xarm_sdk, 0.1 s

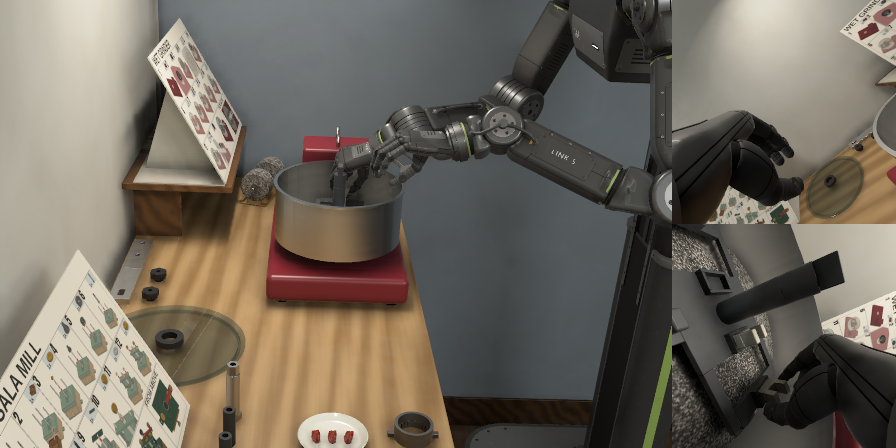R 554 -86 153, 19 -41 -89, 98 16 13, 13, tips 12 21 105, 13 57 106, 6 36 62, -9 34 55, -18 33 50. L 501 230 302, 57 0 -82, -82 0 -57, 22, tips 12 -22 104, 18 -57 106, 3 -57 106, -11 -58 102, -23 -59 92. Base. Camera 639 1555 795, -4 -91 -40, -100 2 5
right.set_servo_cartesian([554.3, -86.2, 152.6, 171.7, 25.6, 95.7])
right.set_gripper_position(140)
right.move_thumb(12.4, 21.0, 104.7)
right.move_index(12.5, 57.5, 105.6)
right.move_middle(5.6, 36.3, 62.4)
right.move_ring(-8.7, 34.2, 55.4)
right.move_little(-17.8, 32.9, 49.6)
left.set_servo_cartesian([500.5, 229.9, 302.1, -144.9, 0.1, -90.0])
left.set_gripper_position(237)
left.move_thumb(12.5, -21.8, 104.2)
left.move_index(18.2, -56.6, 105.6)
left.move_middle(2.8, -57.2, 105.6)
left.move_ring(-10.7, -57.6, 102.5)
left.move_little(-22.9, -59.1, 91.9)
base.move(0.0, 0.0, 0.0)

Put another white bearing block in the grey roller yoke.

right.set_servo_cartesian([554.1, -86.1, 152.5, 171.7, 25.6, 95.7])
right.set_gripper_position(0)
right.move_thumb(12.4, 23.7, 104.5)
right.move_index(13.0, 53.0, 104.6)
right.move_middle(4.7, 37.0, 61.8)
right.move_little(-17.4, 33.0, 49.7)
left.set_servo_cartesian([500.6, 230.0, 302.0, -144.9, 0.2, -90.0])
left.move_index(18.1, -56.3, 105.5)
left.move_middle(2.9, -56.9, 105.5)
left.move_little(-23.5, -59.2, 91.9)
base.move(0.2, 0.1, 0.0)
